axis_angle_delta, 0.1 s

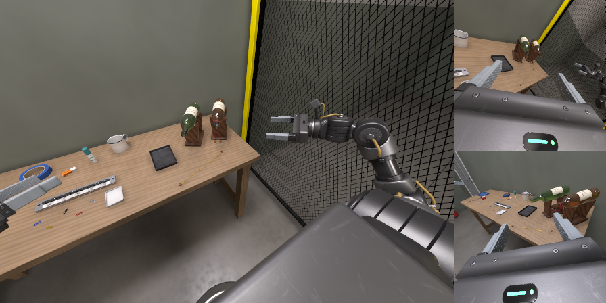R 450 -435 310, 76 62 -19, 64 -76 9, 91. L 513 213 347, 62 -77 -15, -70 -63 33, 110. Camera 121 -43 629, 63 -38 -68, -51 -86 0

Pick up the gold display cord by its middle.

right position: 2.4 3.4 -3.4; rotation: -0.95 0.30 0.11 8.8; gripper: 8.0
left position: 0.0 0.1 0.0
